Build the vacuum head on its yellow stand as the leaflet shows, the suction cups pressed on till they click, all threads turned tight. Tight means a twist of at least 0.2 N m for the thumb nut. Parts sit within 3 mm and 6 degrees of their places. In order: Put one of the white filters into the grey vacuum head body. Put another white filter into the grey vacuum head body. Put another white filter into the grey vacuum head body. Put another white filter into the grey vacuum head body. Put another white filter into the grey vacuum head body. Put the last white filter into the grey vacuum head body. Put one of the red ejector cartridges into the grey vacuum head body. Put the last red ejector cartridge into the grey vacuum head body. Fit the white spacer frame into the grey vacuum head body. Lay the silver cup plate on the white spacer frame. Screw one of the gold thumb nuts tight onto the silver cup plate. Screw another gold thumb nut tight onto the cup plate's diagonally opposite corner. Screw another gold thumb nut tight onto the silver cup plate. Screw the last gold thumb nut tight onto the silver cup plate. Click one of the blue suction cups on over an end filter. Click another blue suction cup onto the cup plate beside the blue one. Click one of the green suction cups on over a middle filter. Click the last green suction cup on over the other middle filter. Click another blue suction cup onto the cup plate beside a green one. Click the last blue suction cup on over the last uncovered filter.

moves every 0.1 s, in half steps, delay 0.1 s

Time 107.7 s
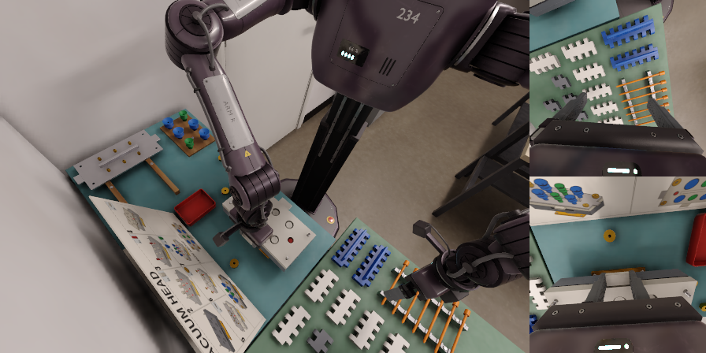C556 R506668310501600501428500570040e474557364 L597642277500600500592500540110e660540299

hold
hold
hold
R497490503
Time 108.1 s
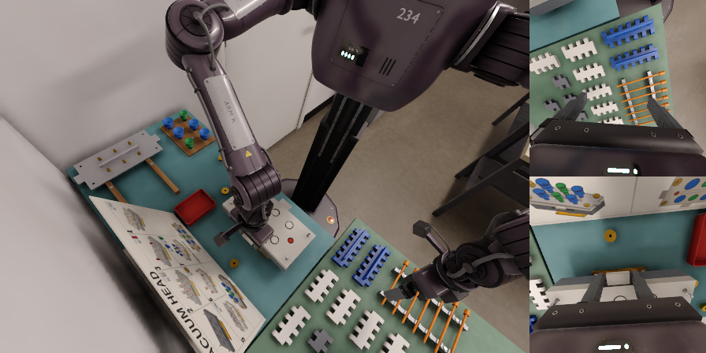C556 R506668310501600501428500570050e475557364 L597642277500600500592500540110e660540299

R494480500
R491460503
R483444511500500500476
R457454528
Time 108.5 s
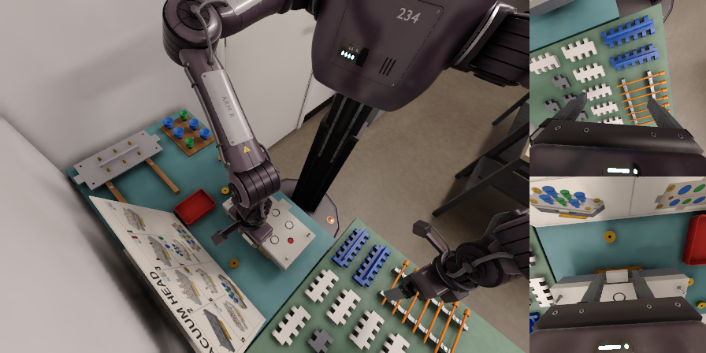C556 R505661310501600501428500570050e471552366 L597642277500600500592500540110e660540299

R430480549
R414496557
R410502558
R413504559e461486557
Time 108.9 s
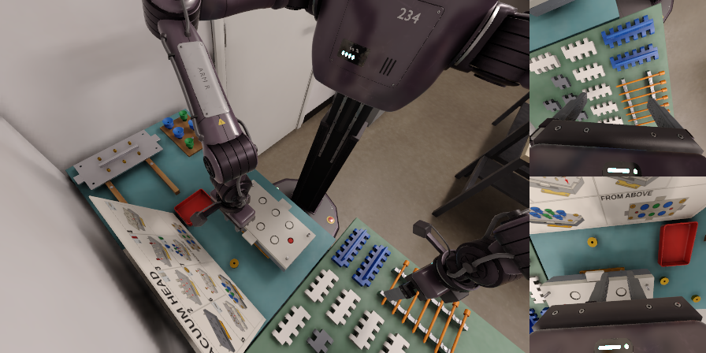C556 R492657318501600501428500570026e463549375 L597642277500600500592500540110e660540299

R417504558
R416504556
R414504557
R412504557
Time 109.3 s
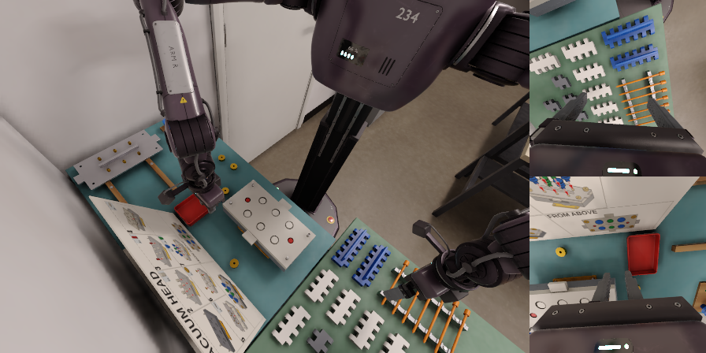C556 R473658330501600501428500570026e455547389 L597642277500600500592500540110e660540299

R414504557498500501500
R415506558e481508560
R415504558e486508554
R415504558e489508546
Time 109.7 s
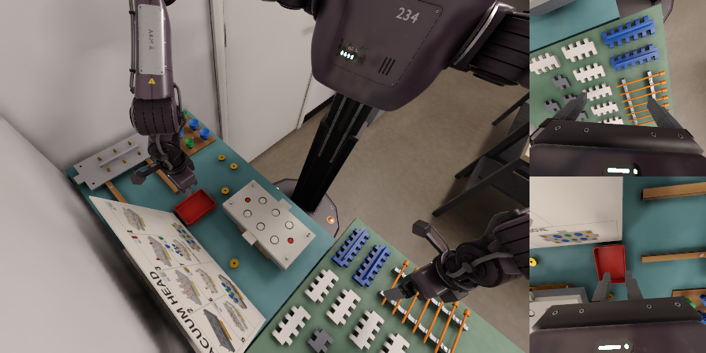C556 R453660343501600500428501569026e450547404 L597642277500600500592500540110e660540299

R413504555e494514543
R414504557e494514536
R414504557
R416504556
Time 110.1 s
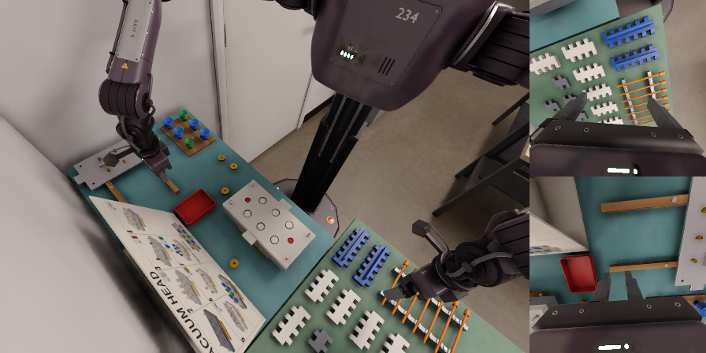C556 R434661355501600500428501570026e448549415 L597642277500600500592500540110e660540299

R416504556
R416504556e502514510
R416502556499500503500 Le497498497
R417502558e501514496
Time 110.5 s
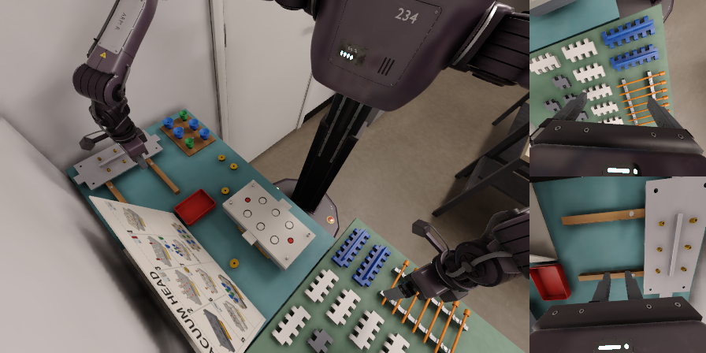C556 R415662367501600500428501569026e448551420 L597642277500600500592500540110e661541300

R416502556e500522483
R424508553e501532472
R433508543e504532464
R454518532
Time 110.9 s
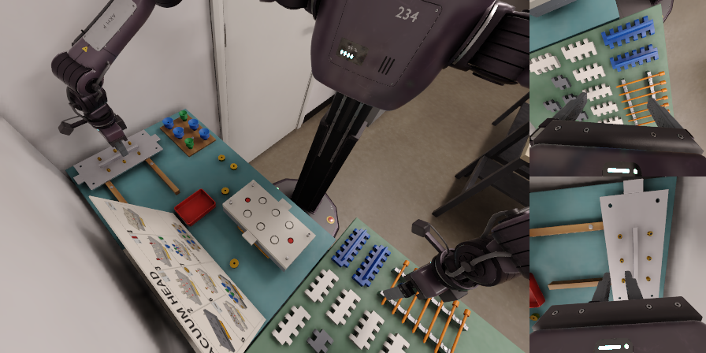C556 R396663379501600500428501570026e448555418 L597642278500600500592500540110e660540299

R473528520
R491526510
R499518503
R503508501
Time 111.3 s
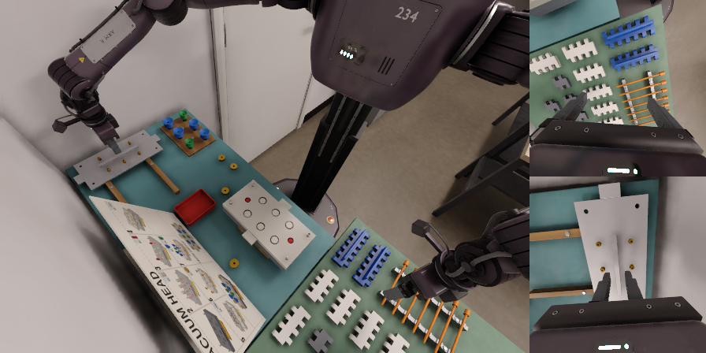C556 R389669384501600500428501569026e450561411 L597642277500600500592500540110e660540299

hold
hold
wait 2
R504496501
R506496500
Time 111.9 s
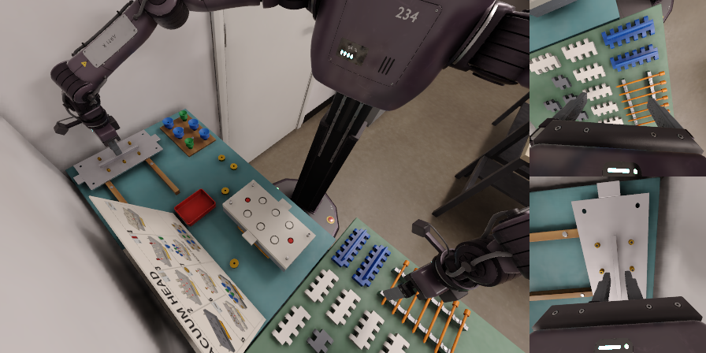C556 R389670384500600500428500570026e450563410 L597642277500600500592500540110e660540299

R506496500
hold
hold
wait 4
R504506501
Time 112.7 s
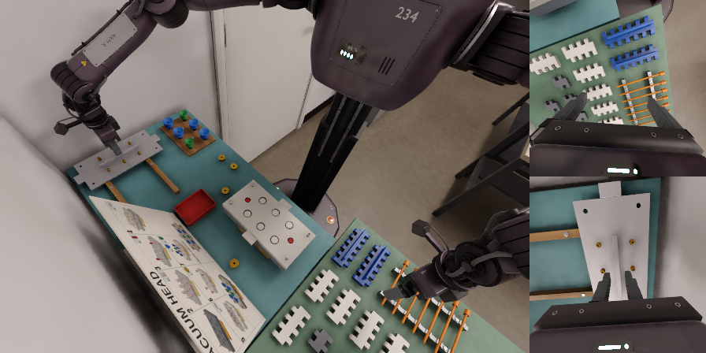C556 R389670383500600500428500570026e450562411 L597642277500600500592500540110e660540299

R503516501
R503526501
R503528501
R504522501
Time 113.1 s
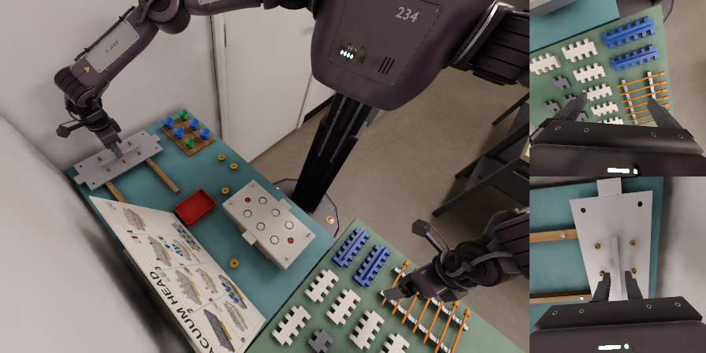C556 R389674383500600500428500570026e451566408 L597642277500600500592500540110e660540299

R503512503
R503504503
hold
hold
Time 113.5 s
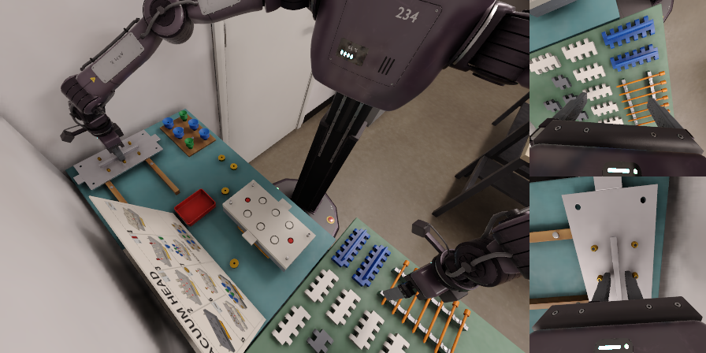C556 R389678383500600500428500570026e453569406 L597642277500600500592500540110e660540299

R504496501500500500474
hold
hold
R505498502
hold
